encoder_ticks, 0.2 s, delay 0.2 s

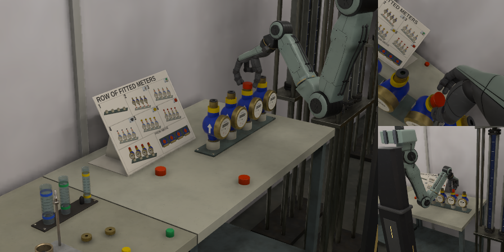R joints 22 8 128 13 -100 -15, 541 -115 209, 2 -1 -100, 100 -1 2, 48, tips 19 23 149, 31 90 150, 8 90 150, -13 48 79. Torso joints 736. Base. Camera -606 1950 941, 53 -76 -37, -82 -57 0
2294,2143,3509,2194,910,1878,48,19,23,149,31,90,150,8,90,150,-13,48,79,736,0,0,2048

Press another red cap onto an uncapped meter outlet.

2194,2168,3602,2087,832,2005,52,19,21,149,31,91,150,8,91,150,-13,48,79,736,0,0,2048
